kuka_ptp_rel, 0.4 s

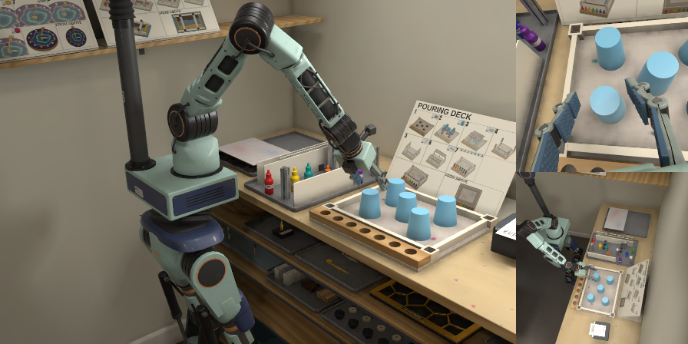R joints 87 39 42 122 46 18 -115, 456 -266 982, 62 18 -77, 28 -96 0, 70. Torso joints 428. Base. Camera -719 -1345 1647, 54 76 -37, 80 -59 -4

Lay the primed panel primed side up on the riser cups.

PTP_REL {A1 -1.00, A2 -3.96, A3 -1.23, A4 0.04, A5 1.01, A6 3.20, A7 1.46}
